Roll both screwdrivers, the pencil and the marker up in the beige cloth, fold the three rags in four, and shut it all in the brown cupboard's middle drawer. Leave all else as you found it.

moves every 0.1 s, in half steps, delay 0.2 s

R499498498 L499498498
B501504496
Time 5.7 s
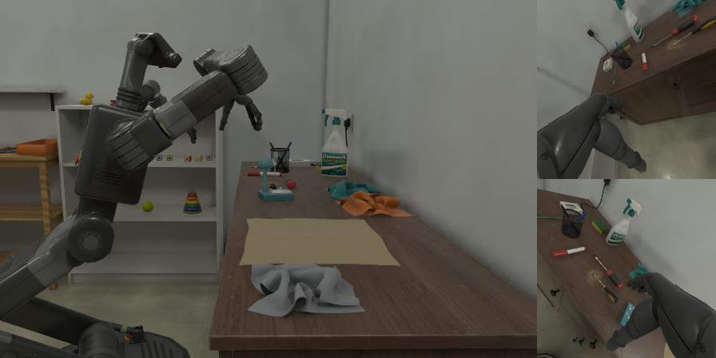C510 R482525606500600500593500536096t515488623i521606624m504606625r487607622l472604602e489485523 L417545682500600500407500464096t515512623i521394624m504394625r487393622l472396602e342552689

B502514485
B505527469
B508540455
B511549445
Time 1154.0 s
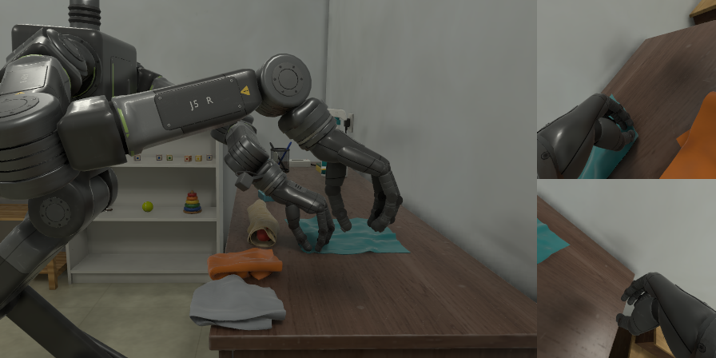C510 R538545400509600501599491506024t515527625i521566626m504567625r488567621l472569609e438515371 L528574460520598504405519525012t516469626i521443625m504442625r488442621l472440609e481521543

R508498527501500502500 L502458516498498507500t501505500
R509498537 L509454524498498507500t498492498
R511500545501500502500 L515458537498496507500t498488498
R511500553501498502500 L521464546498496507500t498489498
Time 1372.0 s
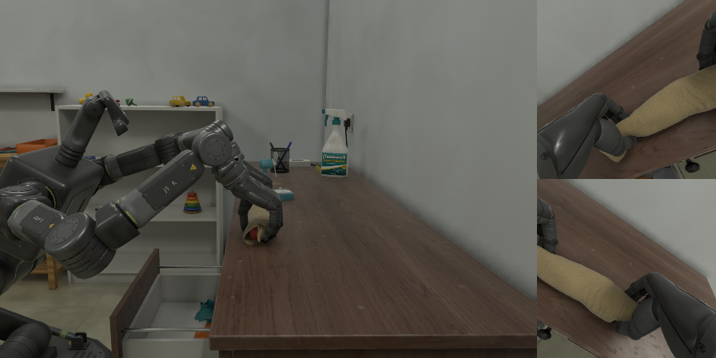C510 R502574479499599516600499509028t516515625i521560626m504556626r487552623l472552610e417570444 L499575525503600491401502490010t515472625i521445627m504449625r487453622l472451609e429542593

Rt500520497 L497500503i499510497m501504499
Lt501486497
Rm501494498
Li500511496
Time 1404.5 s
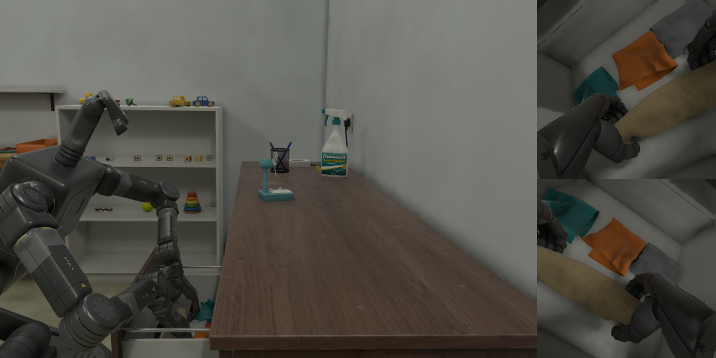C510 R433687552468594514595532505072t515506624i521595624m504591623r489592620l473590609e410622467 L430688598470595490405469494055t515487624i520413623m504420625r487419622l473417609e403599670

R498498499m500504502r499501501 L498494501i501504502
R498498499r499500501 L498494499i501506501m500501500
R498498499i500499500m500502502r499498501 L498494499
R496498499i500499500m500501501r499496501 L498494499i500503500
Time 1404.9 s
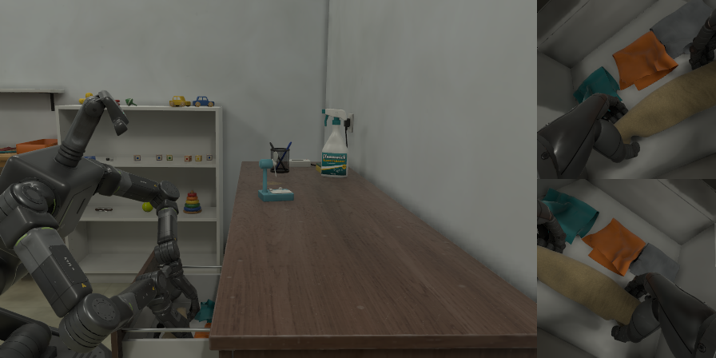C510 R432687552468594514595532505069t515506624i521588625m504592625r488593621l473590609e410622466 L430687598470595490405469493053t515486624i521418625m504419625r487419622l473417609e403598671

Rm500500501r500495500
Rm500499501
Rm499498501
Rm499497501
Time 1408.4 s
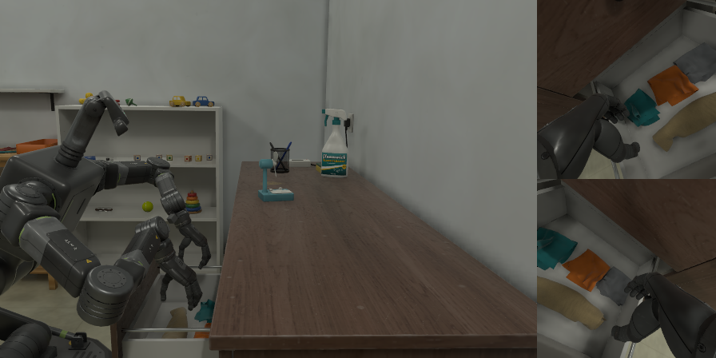C510 R442643540480598504598520502066t515506624i521587625m504587625r488588621l473590609e420602459 L440643615480598498402480497052t515486624i521419625m504419625r487419622l473417609e389574685

R505460465496500495500 L506458536503500495500
R505460467498500494500 L506460534503500495500
R505464467496500495500 L505464532501500496500
R505468474 L503468526501500496500
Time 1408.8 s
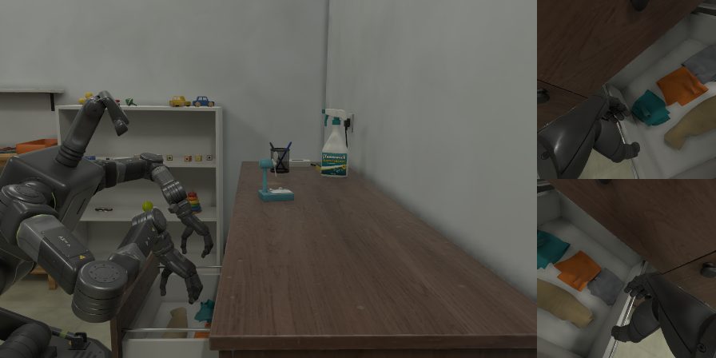C510 R443637535483599501599517502066t515506624i521587625m504587625r488588621l473590609e419597454 L441636621483599499401483497052t515486624i521419625m504419625r487419622l473417609e382571688

R505476480497500497500 L502476520
R502484487 L501484512501500498500
Re498488492 L502490506
hold
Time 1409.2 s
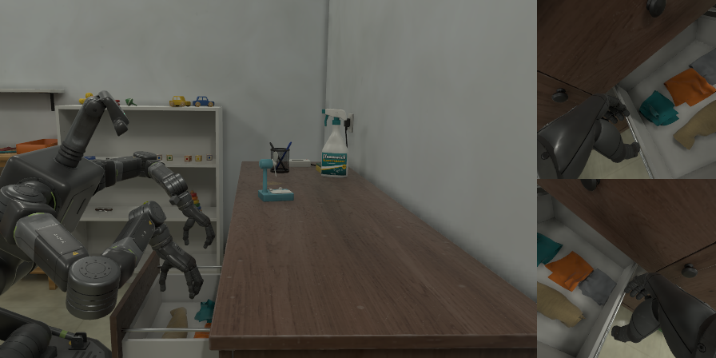C510 R445631530486599500599514502066t515506624i521587625m504587625r488588621l473590609e418594451 L442631626485599500401485497052t515486624i521419625m504419625r487419622l473417609e378570690

hold
hold
hold
R500498492t500505500i500494500m500495500r500495500l500494500 L498494501
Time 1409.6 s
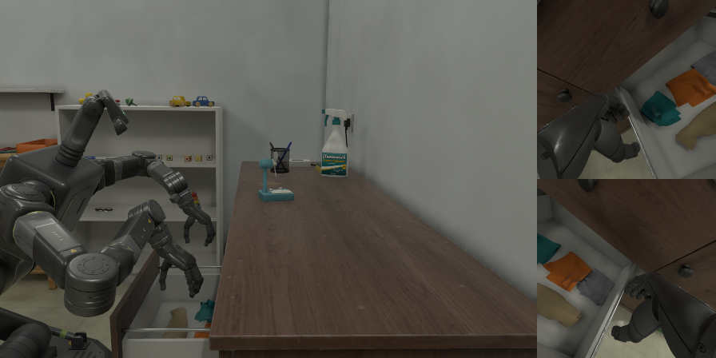C510 R445631529486599500599514502066t515506624i521587625m504587625r488588621l473590609e418593451 L442631627486599500401486497052t515486624i521419625m504419625r487419622l473417609e377569690

R503498480501500498500 L499492504
R507502460t500505500i500494500m500495500r500495500l500495500 L499486511
R513504442501500496500t500505500i500495500m500495500r500495500l500495500 L499480517
R518504426500500494500t500504500i500495500m500495500r500495500l500494500 L498474521499500498500
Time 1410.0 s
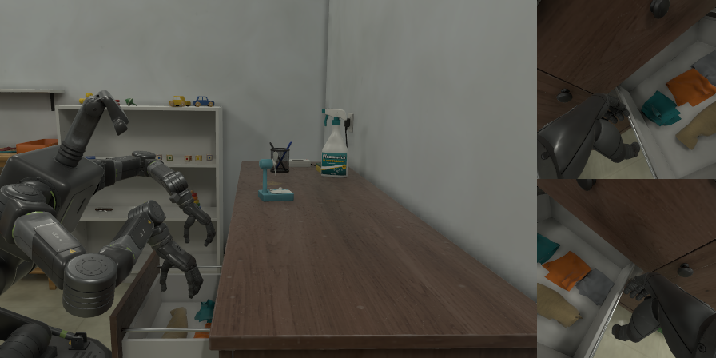C510 R445631527486599500599514503057t515510624i521582625m504583625r488584621l473584609e415592448 L442630627486599500401486497052t515486624i521419625m504419625r487419622l473417609e376569690

R520506417500500494500t500504500i500495500m500495500r500495500 L499472525
R521506413500500494500t500504500i500495500m500495500r500495500l500495500 L499472527
R521506413500500494500t500504500i500496500m500495500r500495500l500494500 L499470527
R521508413500500492500t500504500i500496500m500495500r500495500 L499470527501500498500
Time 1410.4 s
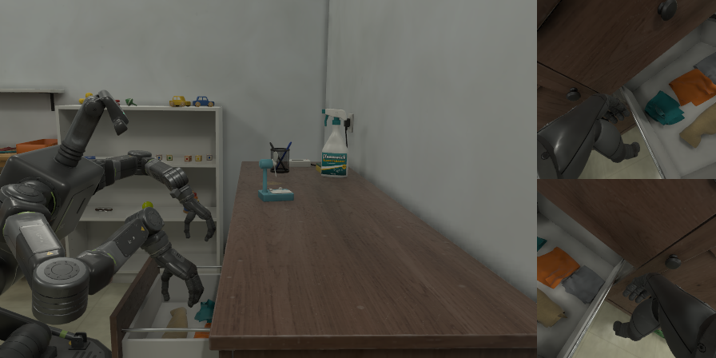C510 R449632513490599500599510503047t515515624i521576625m504577625r488578621l473578609e403589435 L442626632487599500401487497052t515486624i521419625m504419625r487419622l473417609e371568692

R519510415500500492500t500504500i500496500m500495500r500495500l500495500 L499472527
R517518422500500492500t500504500i500496500m500495500r500495500l500495500e438472464 L499472527
R512530432499500490500t500504500i500496500m500495500r500495500l500495500 L500472529
R506550448501500487500t500505500i500496500m500495500r500495500l500495500 L498474530
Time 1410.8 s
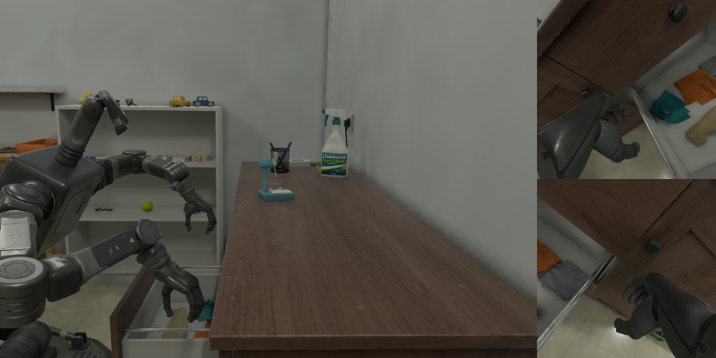C510 R454635495495600500600505503035t515520624i521570625m504570625r488571622l473571609e389584426 L442620638488599500401488497052t515486624i521419625m504419625r487419622l473417609e366568692

R498568463501500483500t500505500i500496500m500495500r500495500l500495500 L499474532499500498500
R492580473501500481500t500505500i500496500m500495500r500495500l500495500 L501474531
R489584476501500481500t500505500i500496500m500495500r500495500l500495500 L499474534
R488584481501500481500t500505500i500496500m500495500r500495500l500495500 L499476534
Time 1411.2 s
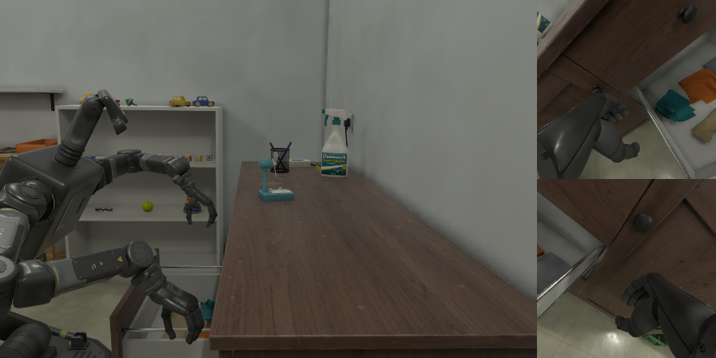C510 R455647487505600500600495503024t515526624i521566625m504564625r488565622l472564609e381584423 L443615644488599500401488497052t515486624i521419625m504419625r487419622l473417609e361567693

R486584481501500481500t500505500i500496500m500495500r500495500l500495500 L499476532499500498500
R477576484500500479500t500505500i500496500m500495500r500495500l500495500 L498476530
R464568483500502477500t500505500i500495500m500495500r500495500l500495500 L498476530
R445552489501500473500t500505500i500495500m500495500r500495500l500495500e472516498 L498478530
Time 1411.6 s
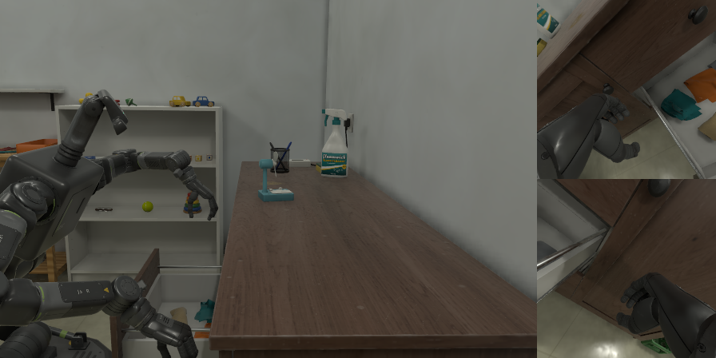C510 R453662483516599501599484503014t515531624i521561625m504558625r488559622l472559609e376589423 L443611649489599499401489498052t515486624i521419625m504419625r487419622l473417609e357567693

R427540492500500471500t500505500i500495500m500495500r500495500 L499480527
R416530497501500468500t500505500i500495500m500496500r500495500 L499482525
R412526498501500466500t500505500i500495500 L499480525
R410526499501500466500t500505500i500495500 L497482526
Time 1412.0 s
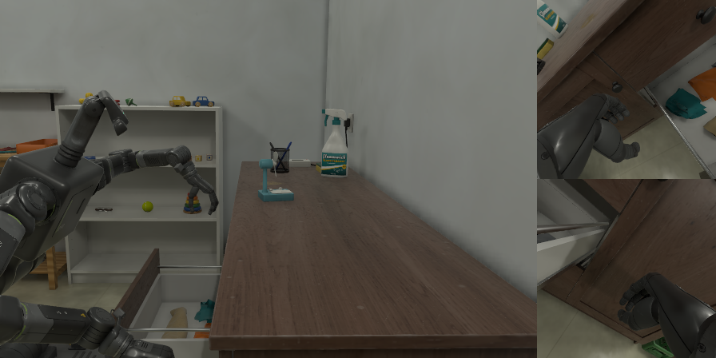C510 R441672481535594501594465502001t515537625i521555625m504552626r488552622l472553609e370591422 L443607655489599499401489498052t515486624i521419625m504419625r487419622l473417609e355568693

R411526501501500466500t500503499i500498499m500499499 L498484523
R412524504501500468500t500508497i500495498m500498499 L500486521
R411518509501500468500t501512495i499493497m500497498 L499486517
R411510517501500473500t500505499i500497499m500499500e478544519 L499490511
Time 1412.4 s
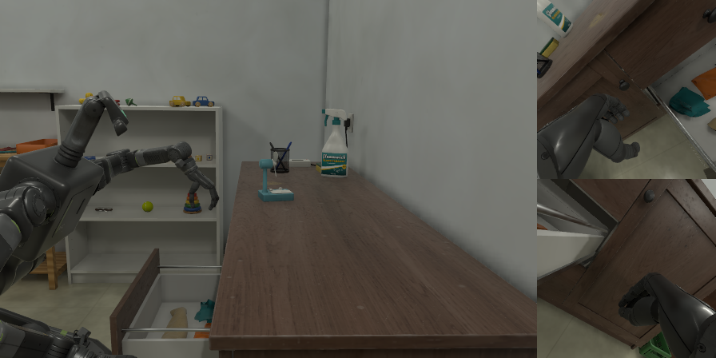C510 R424678481554584501584446502000t515541624i521552625m504550625r488551622l472553609e363598423 L442604660489599499401489498052t515486624i521419625m504419625r487419622l473417609e353568693

R409506524502500477500 L498494507
R415504529500500479500t501503499
R413504531500500479500
R416502532500500479500
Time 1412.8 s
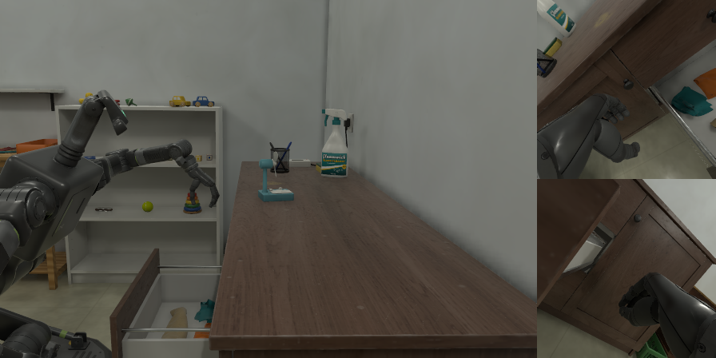C510 R407679485568574502574432501000t515542624i521552626m504550625r488551622l472553609e358606427 L442603662489599499401489498052t515486624i521419625m504419625r487419622l473417609e353568693

R418500534501500481500 L499496498
R431498543499500484500
R446496553501500487500
R467492566500500492500e486546537
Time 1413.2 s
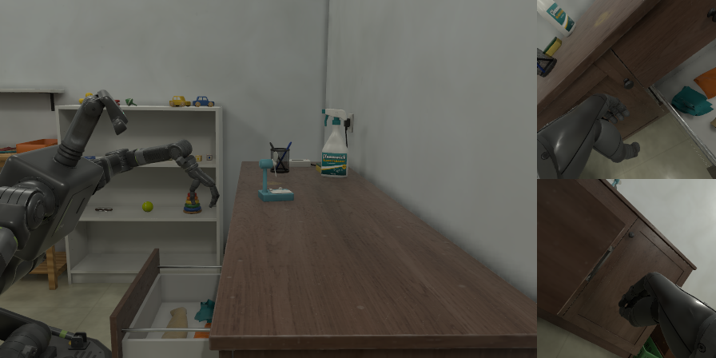C510 R393679491576565502565424501000t515542624i521552625m504550625r488551622l472553609e351615433 L442603662489599499401489498052t515486624i521419625m504419625r487419622l473417609e353568693

R484488575e494544537
R499486584
R502484587
R503484589
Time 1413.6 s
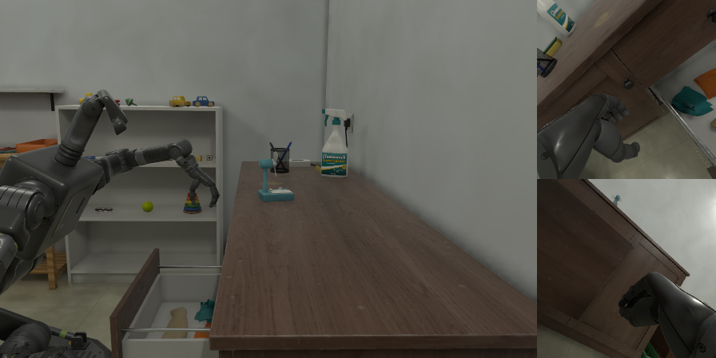C510 R388677506579562502562421502000t515542624i521552625m504550625r488551622l472553609e349624440 L442603662489599499401489498052t515486624i521419625m504419625r487419622l473417609e353568693

R503484589
R503484589
R503482589e496544559
R504480588e499542561
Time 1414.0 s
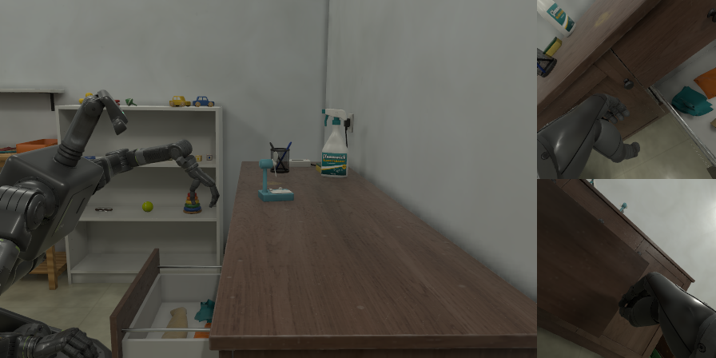C510 R388674521579562502562421502000t515542624i521552625m504550625r488551622l472553609e346633450 L442603662489599499401489498052t515486624i521419625m504419625r487419622l473417609e353568693

R506474586e499538561
R509468583e496534559
R511462580e497532561
R512460580e499528563
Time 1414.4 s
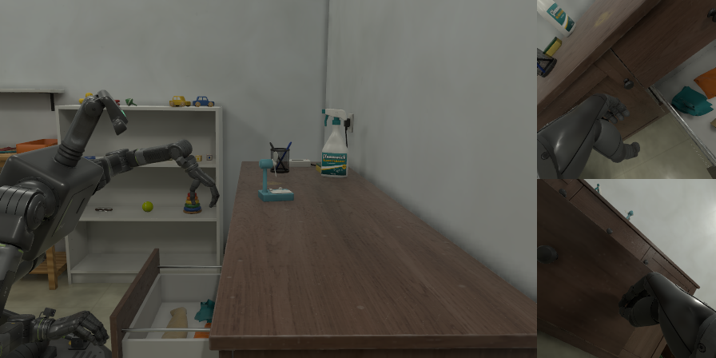C510 R390670540579562502562421502000t515542624i521552625m504550625r488551622l472553609e346640462 L442603662489599499401489498052t515486624i521419625m504419625r487419622l473417609e353568693

R512460578e500526565
R510462570
R509468562
R506476544
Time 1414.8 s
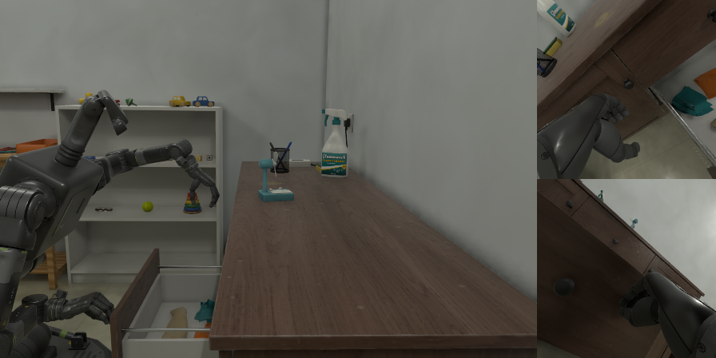C510 R392662555579562502562421502000t515542624i521552625m504550625r488551622l472553609e345646475 L442603662489599499401489498052t515486624i521419625m504419625r487419622l473417609e353568693

R504484528
R501490512
hold
hold
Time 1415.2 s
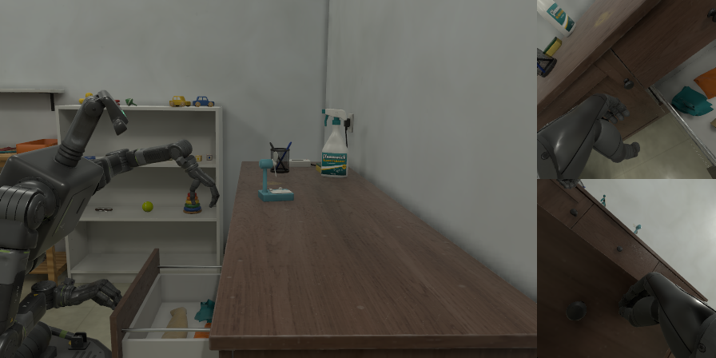C510 R393659562579562502562421502000t515542624i521552625m504550625r488551622l472553609e345647481 L442603662489599499401489498052t515486624i521419625m504419625r487419622l473417609e353568693

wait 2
R502500499
R506500500
R510500499
R510498499t500503499
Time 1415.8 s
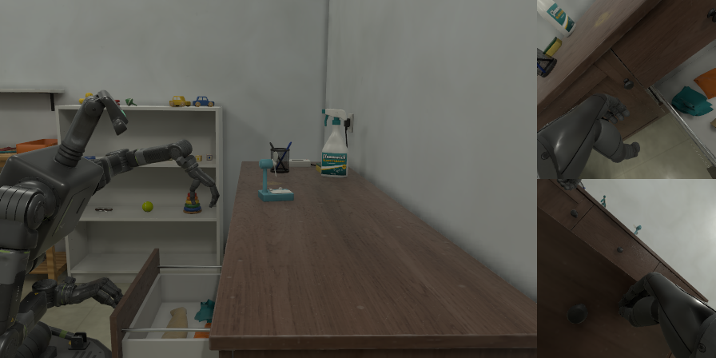C510 R394659562579562502562421502000t515542624i521552625m504550625r488551622l472553609e345647481 L442603662489599499401489498052t515486624i521419625m504419625r487419622l473417609e353568693

R508498500
R508498500
R508498500t501504499
R510498499
